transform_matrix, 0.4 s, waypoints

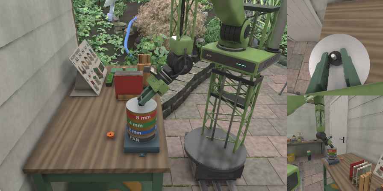R 798 6 1001, 66 -30 -69, -41 -91 0, 25. Base. Camera 1316 622 1499, -57 -65 -50, -75 66 0
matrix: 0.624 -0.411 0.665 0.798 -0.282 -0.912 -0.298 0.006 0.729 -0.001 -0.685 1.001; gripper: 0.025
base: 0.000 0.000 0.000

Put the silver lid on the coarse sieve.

matrix: 0.628 -0.411 0.661 0.798 -0.276 -0.912 -0.304 0.005 0.728 0.008 -0.686 0.999; gripper: 0.046
